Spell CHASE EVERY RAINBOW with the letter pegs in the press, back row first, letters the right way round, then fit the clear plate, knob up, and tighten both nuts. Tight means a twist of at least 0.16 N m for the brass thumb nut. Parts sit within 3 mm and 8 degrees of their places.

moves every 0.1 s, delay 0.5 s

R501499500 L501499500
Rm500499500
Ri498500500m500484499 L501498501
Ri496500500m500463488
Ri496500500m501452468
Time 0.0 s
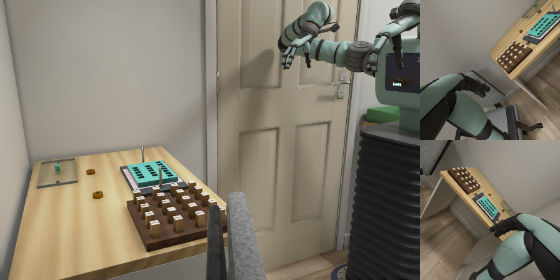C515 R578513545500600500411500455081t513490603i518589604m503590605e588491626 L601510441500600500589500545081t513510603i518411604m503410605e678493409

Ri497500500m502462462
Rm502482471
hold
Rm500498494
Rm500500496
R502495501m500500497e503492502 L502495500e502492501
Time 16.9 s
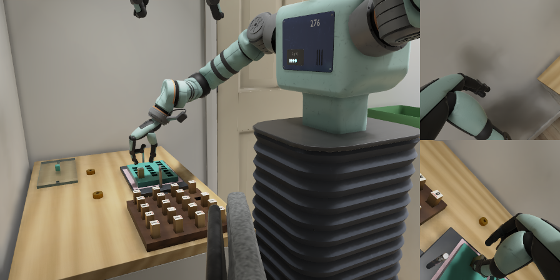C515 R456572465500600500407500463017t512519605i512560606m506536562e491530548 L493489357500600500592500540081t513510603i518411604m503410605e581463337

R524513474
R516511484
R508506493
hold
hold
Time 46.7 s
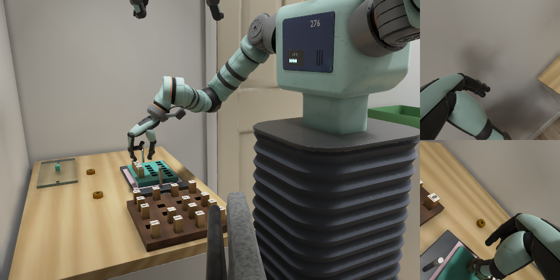C515 R455571464500600500407500463016t513519604i513560605m505536562e501543542 L493489357500600500592500540081t513510603i518411604m503410605e581463337

R505505492
R502500499
hold
hold
hold
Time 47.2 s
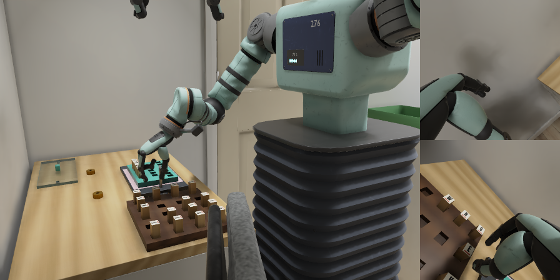C515 R466577442500600500407500463016t513519604i513560605m505536562e503549522 L493489356500600500592500540081t513510603i518411604m503410605e581463337

hold
R501499502
hold
R500499502
hold
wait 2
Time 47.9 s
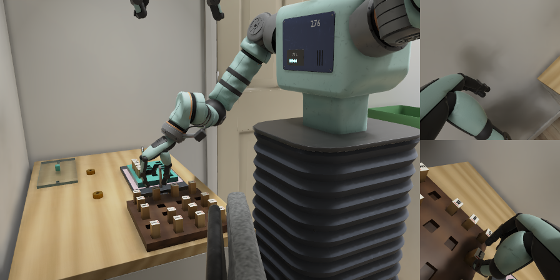C515 R467578439500600500407500463016t513519604i513560605m505536562e503549520 L493489357500600500592500540081t513510603i518411604m503410605e581463337

R501504500t500505500i500495500
R501510500
R500511501i500494500
R500509501t499504500i500494500
R501505501t499503500i500494500
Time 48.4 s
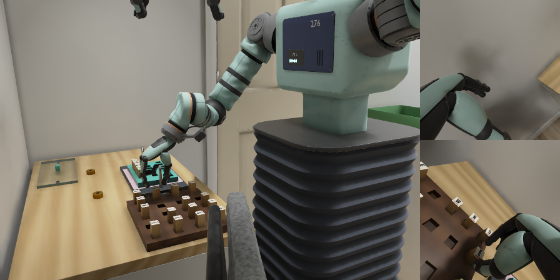C515 R467578439500600500407500463016t513519604i513560605m505536562e503549520 L493489357500600500592500540081t513510603i518411604m503410605e581463337

Rt500503500i501494500
Rt500501500i500498500
R500497501t501505499i501494498
R500489501t501510497i502490496m500500498e495496500
R501479502t501514495i502486494m500500497
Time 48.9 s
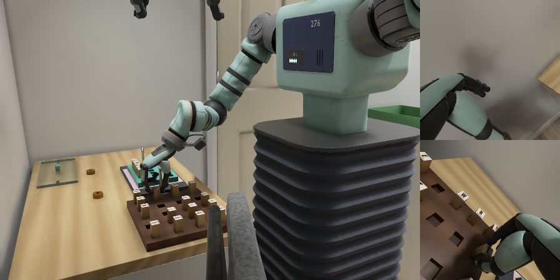C515 R467584439500600500407500463007t513525604i513553606m505536562e504550521 L493489357500600500592500540081t513510603i518411604m503410605e581463337

R501467503i502488495
R500460506t501514496i502487496m500500497
R497465519m500500497
R494475534e497496523
R492487543
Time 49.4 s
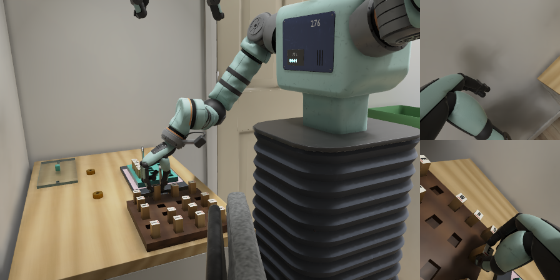C515 R467581439500600500407500463005t513526604i514550605m505536561e503549521 L493489357500600500592500540081t513510603i518411604m503410605e581463337

R491496547t502513496i502486495m500500497
R491499548
R492502546
R494513537m500500498
R496524527
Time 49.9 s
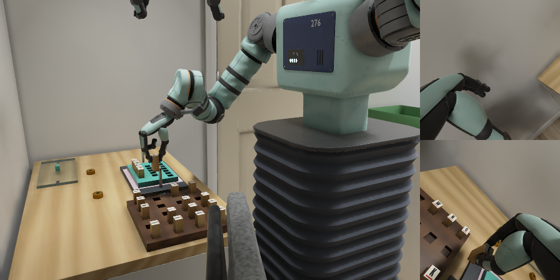C515 R465564449500600499407499463004t513527604i513550606m505537557e502548525 L493489356500600500592500540081t513510603i518411604m503410605e581463337

R498524514
R500518504m500501499
R501510501
hold
hold
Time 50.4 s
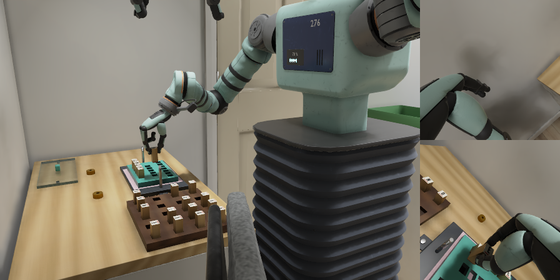C515 R461569473500600499407500463004t513527604i513550606m505537554e507544548 L493489357500600500592500540081t513510603i518411604m503410605e581463337

hold
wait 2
R501498500
hold
hold
R499503500
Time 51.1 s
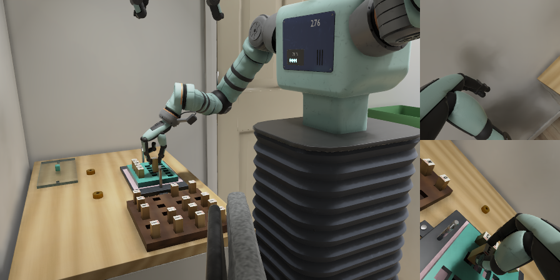C515 R461576475500600500407500463005t513527604i513550606m505538553e511545552 L493489357500600500592500540081t513510603i518411604m503410605e581463337

R498507500
R499508501
R500508501
R501509501
R501508501
R501504500
hold
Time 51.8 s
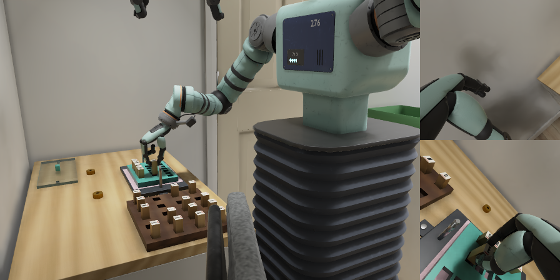C515 R460578475500600500407500463005t513527604i513550606m505538553e511545552 L493489357500600500592500540081t513510603i518411604m503410605e581463337

hold
Rt501510497i502490496
Rt500503499i500496499
Rt500499500i500501500
Rt500499500i500501500
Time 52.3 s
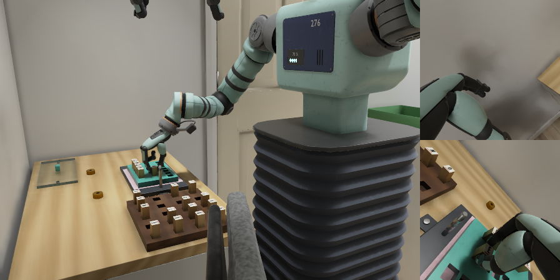C515 R460582475500600500407500463005t513526604i513550606m505538553e512546552 L493489357500600500592500540081t513510603i518411604m503410605e581463337

Rt500498500i500502500
Rt500498500i499502500
Rt500495500i499507500m500500501
R501499501t500494500i500508500m500500503
Rt500496500m500499503
Rm500499506
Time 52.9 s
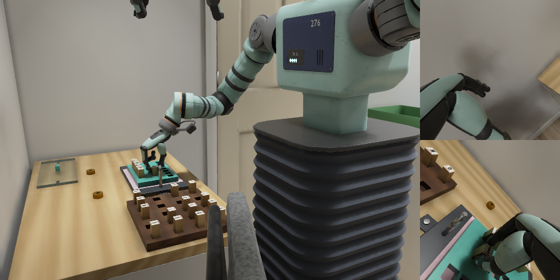C515 R460582475500600500407500463008t513524605i513551606m505538553e512546552 L493489357500600500592500540081t513510603i518411604m503410605e581463337

Rm500499506
Rm500500505
R500497500m500500502
R500488500m500500502
R502478499e491495499
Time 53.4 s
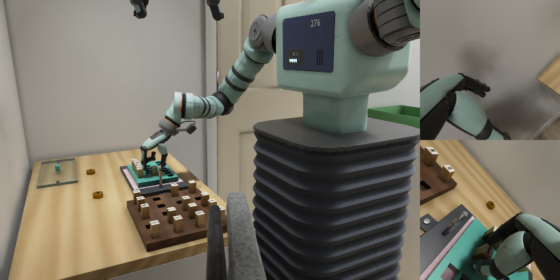C515 R460582475500600500407500463017t513519605i513559606m505537556e512546552 L493489357500600500592500540081t513510603i518411604m503410605e581463337

R505473488
R509473475
R513483463
R516493455
R517498452
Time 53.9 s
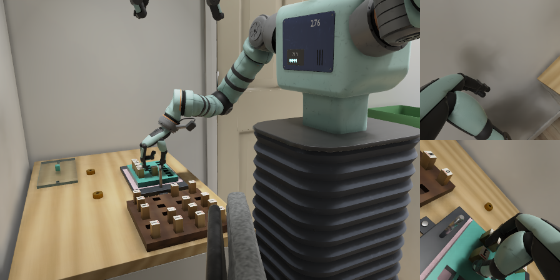C515 R460579475500600500407500463017t513519604i513560606m505536561e512546552 L493489357500600500592500540081t513510603i518411604m503410605e581463337

R517499452
R518498453e498503455
R518498453
R517499453e500497456
R517499453e492490459
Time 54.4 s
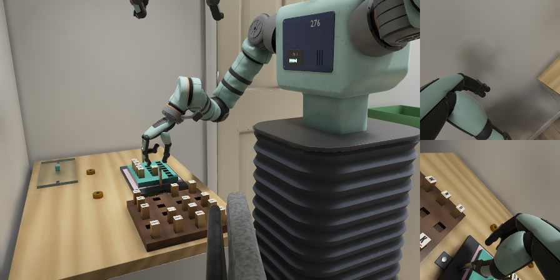C515 R466571456500600500407500463017t513519604i513560606m505536562e507549536 L493489357500600500592500540081t513510603i518411604m503410605e581463337

R517501453e492487461
R516504454e500488461
R515509457e504488463
R514513462e504488468
R511513471e502490476
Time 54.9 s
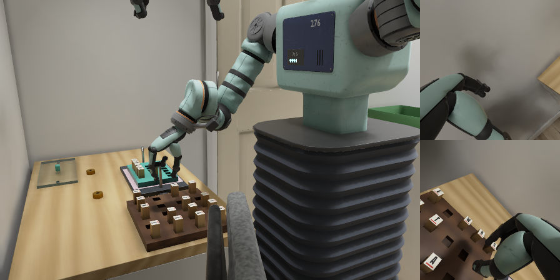C515 R475571429500600501407500463017t513519604i513560606m505536562e507551510 L493489357500600500592500540081t513510603i518411604m503410605e581463337

R507510482e498491485
R503505493
R500500499
hold
hold
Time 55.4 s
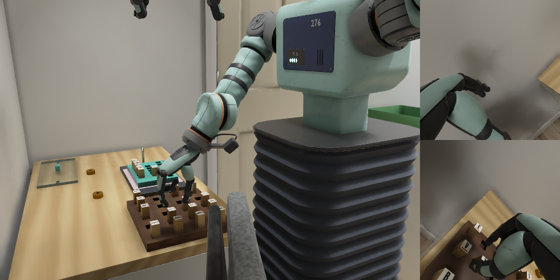C515 R484576404500600501407500463017t513519604i513560606m505536562e507544489 L493489356500600500592500540081t513510603i518411604m503410605e581463337

hold
hold
R501505502t500505500i500493500
R501512503
R500512503t500505500i500493500
R500509502t500504500i500493499
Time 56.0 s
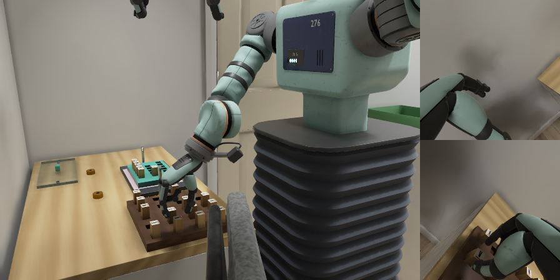C515 R484578401500600500407500463017t513519604i513560606m505536562e507542484 L493489357500600500592500540081t513510603i518411604m503410605e581463337

R501505501t500504500i500493500
Rt500504500i501493500
Rt500502499i500497499
R500496501t501507498i502492497m500500499
R500487502t501512496i502488494m500500497
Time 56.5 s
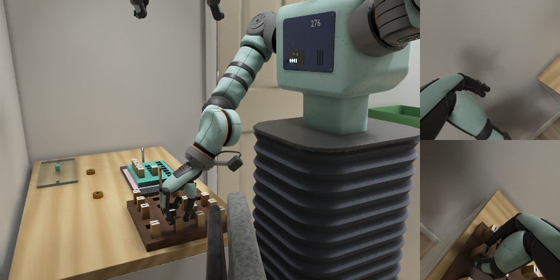C515 R484583401500600500407500463009t513523605i513553606m505536562e507542485 L493489357500600500592500540081t513510603i518411604m503410605e581463337

R501474502t501514496i502487495e497497499
R500461505t501515496i502487495m500500497e496496499
R497455512m500500497
R491466528t502514496
R486482543i502486495m500500497
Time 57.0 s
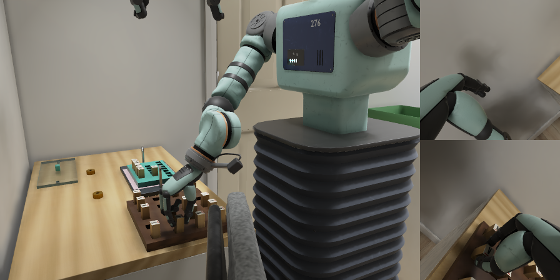C515 R484583401500600500407500463006t513525604i513549606m505536562e507542485 L493489356500600500592500540081t513510603i518411604m503410605e581463337

R484492551e488509541
R483497553e485506546
R482500553m500500498e491505547
R483500553e495503547
R483499553e496500549
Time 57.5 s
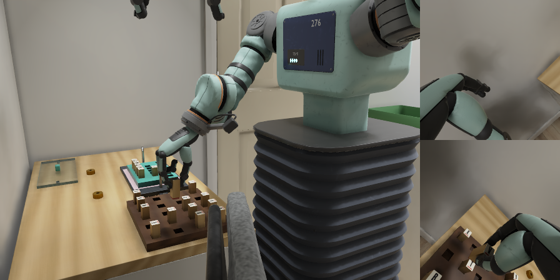C515 R482565409500600499407500463004t512526604i513549605m506537557e506543489 L493489356500600500592500540081t513510603i518411604m503410605e581463337

R483499553m500501498e497497549
R483499553e499493550
R483500553
R483499553
R484501551
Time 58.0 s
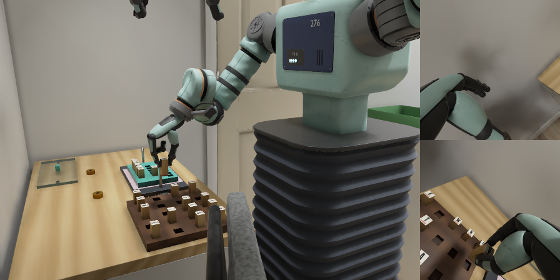C515 R472564438500600499407499463004t513526604i513549605m506537555e501547514 L493489357500600500592500540081t513510603i518411604m503410605e581463337

R486511544
R489522536
R494524520
R498521506
R500512501
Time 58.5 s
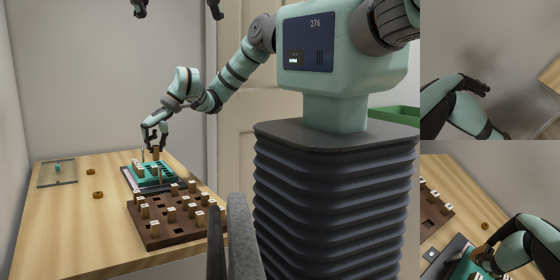C515 R462564467500600499407499463005t513526604i513549605m506538553e502543543 L493489357500600500592500540081t513510603i518411604m503410605e581463337

R501503500
hold
hold
R501503501
R501507502
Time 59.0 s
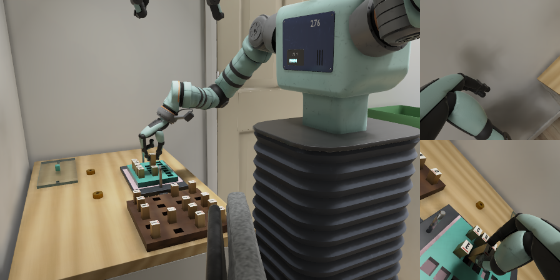C515 R458575480500600500407500463005t513526604i513549605m506538553e508540557 L493489357500600500592500540081t513510603i518411604m503410605e581463337

R501508501
R501509501
R501509500
R501508500
R501504501
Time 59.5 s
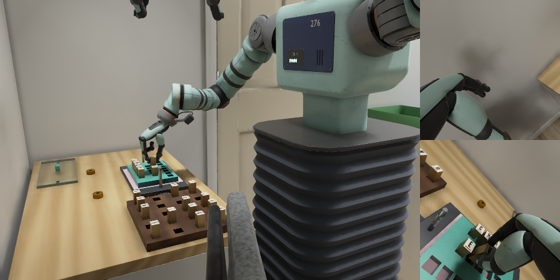C515 R458577480500600500407500463005t513526604i513549605m506538553e509540557 L493489357500600500592500540081t513510603i518411604m503410605e581463337

R501500501
hold
hold
Rt501507498i501493498
Rt500499500i500499500
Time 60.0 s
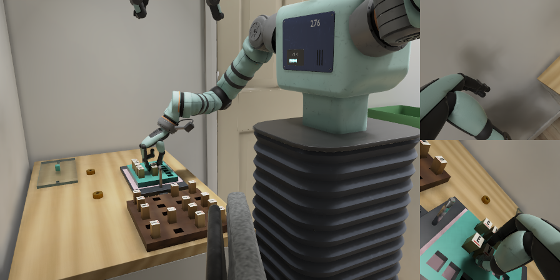C515 R458583480500600500407500463005t513526604i513550605m506538553e511542557 L493489357500600500592500540081t513510603i518411604m503410605e581463337

Ri500501500
Rt500498500i500501500
Rt500498500i500502500
Rt500497500i499502500
Rt500493500i499509499m500499503
Rt500496500i500508499m500498504
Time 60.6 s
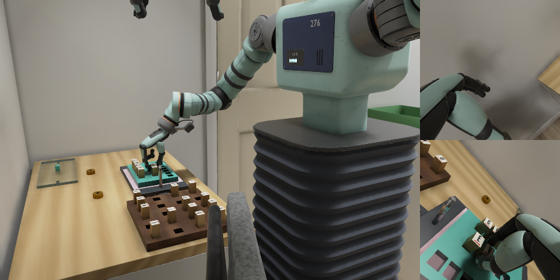C515 R458583480500600500407500463006t513525604i513551606m506538553e511542557 L493489357500600500592500540081t513510603i518411604m503410605e581463337

Ri500506500m500500505
Ri500502500m500500505
R500493500m500500505
R500483500
R502475495
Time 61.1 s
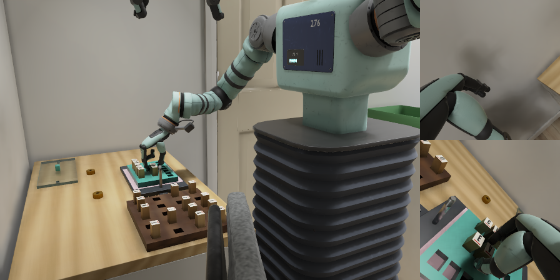C515 R458583480500600500407500463014t512520605i512556606m506537554e511542557 L493489357500600500592500540081t513510603i518411604m503410605e581463337

R504471484m499500502
R506476471e483504473
R508488459
R509496453
R510498452
